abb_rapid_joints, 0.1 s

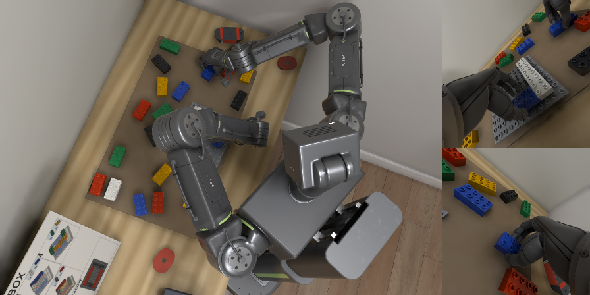R joints 96 59 -119 118 42 -51 75, 505 -217 28, 0 0 -100, 99 12 0, 31, tips 13 17 104, 20 60 105, 5 60 105, -8 34 55, -18 32 50. L joints 113 -16 -120 120 75 -81 157, 326 -67 46, 0 0 -100, -94 -33 0, 36, tips 11 -14 104, 19 -63 105, 1 -62 105, -9 -35 48, -19 -35 44. Torso joints 658. Base. Camera 137 322 1346, 12 -27 -96, -73 -67 10
T_ROB_R: MoveAbsJ [95.7,58.6,-118.8,118.3,42.0,-50.7,74.6], vmax, fine, tool0;
T_ROB_R: g_MoveTo 30.8;
T_ROB_R: Set_thumb [13.1,17.0,104.1];
T_ROB_R: Set_index [19.9,60.2,104.9];
T_ROB_R: Set_middle [5.2,60.5,105.1];
T_ROB_R: Set_ring [-8.2,34.2,55.0];
T_ROB_R: Set_little [-17.7,32.4,49.7];
T_ROB_L: MoveAbsJ [113.2,-15.9,-120.3,120.4,74.6,-81.0,157.0], vmax, fine, tool0;
T_ROB_L: g_MoveTo 36.2;
T_ROB_L: Set_thumb [10.5,-13.9,104.2];
T_ROB_L: Set_index [19.5,-62.9,104.9];
T_ROB_L: Set_middle [0.7,-62.3,105.0];
T_ROB_L: Set_ring [-8.9,-35.5,48.0];
T_ROB_L: Set_little [-18.7,-34.8,43.6];
Set_torso [657.6];
Set_base [0.0,0.0,0.0];

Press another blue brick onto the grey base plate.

T_ROB_R: MoveAbsJ [97.1,58.1,-120.4,118.1,42.1,-50.2,75.2], vmax, fine, tool0;
T_ROB_R: g_MoveTo 25.6;
T_ROB_R: Set_thumb [12.6,17.3,104.1];
T_ROB_R: Set_index [19.6,56.7,104.8];
T_ROB_R: Set_middle [5.2,56.9,105.1];
T_ROB_R: Set_ring [-8.2,34.2,54.9];
T_ROB_R: Set_little [-17.5,32.3,49.7];
T_ROB_L: MoveAbsJ [116.9,-9.1,-120.0,126.2,74.7,-80.3,155.6], vmax, fine, tool0;
T_ROB_L: g_MoveTo 52.0;
T_ROB_L: Set_thumb [12.0,-5.9,104.2];
T_ROB_L: Set_index [19.4,-71.1,105.8];
T_ROB_L: Set_middle [3.2,-71.9,105.0];
T_ROB_L: Set_ring [-8.9,-34.6,51.1];
T_ROB_L: Set_little [-18.1,-33.9,47.1];
Set_torso [656.6];
Set_base [0.0,-0.1,0.0];
